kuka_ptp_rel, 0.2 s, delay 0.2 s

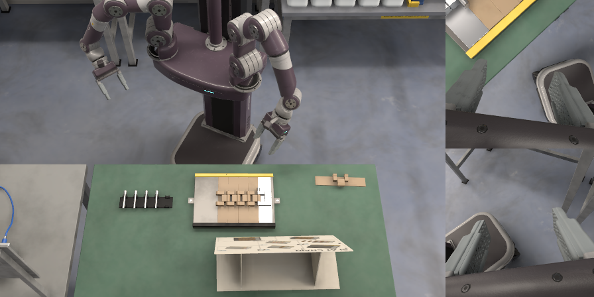R joints 65 -8 89 72 -138 -69 -157, 268 -307 32, 37 67 -64, 88 -48 0, 77. L joints 61 -7 41 115 47 41 53, 283 371 111, 42 -23 -88, -46 -89 1, 77. Torso joints 677. Base. Camera 1252 697 1775, -46 -24 -86, -43 90 -2

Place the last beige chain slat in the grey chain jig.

L: PTP_REL {A1 4.77, A2 5.10, A3 -1.05, A4 -5.37, A5 1.55, A6 0.70, A7 1.93}
